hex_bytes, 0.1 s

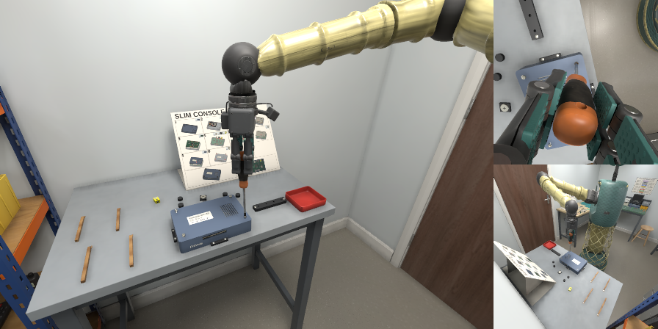R -7 254 521, 1 100 1, -10 1 -100, 31. Base. Camera 472, 0 44 90, 100 -1 0

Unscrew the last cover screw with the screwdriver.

8027F37C07FA7FE930CE9800800800
